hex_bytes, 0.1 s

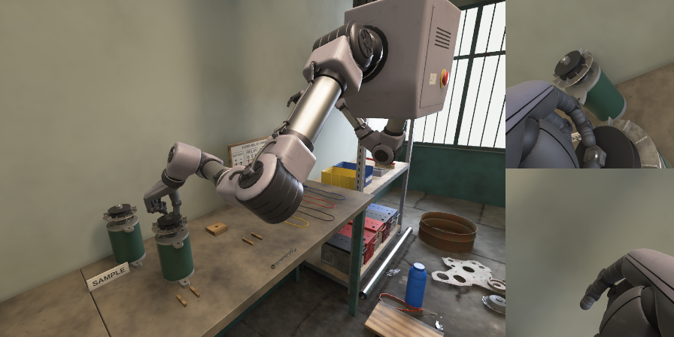R 196 73 1246, -68 64 34, -58 -76 28, 22, tips 15 21 124, 23 72 125, 5 44 74, -11 40 66, -27 37 60. L -283 344 679, 0 100 -1, 92 0 -39, 6, tips 16 -30 108, 22 -58 109, 5 -44 69, -11 -40 62, -27 -38 56. Base. Camera 556, -2 29 96, 100 6 0

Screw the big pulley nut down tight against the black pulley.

800800800800800800C6080080080080080080080080080080080080080080080080C8008017FD7FFA15FFF8008008008008008008007FF7E88008007F38007F37F7800800800
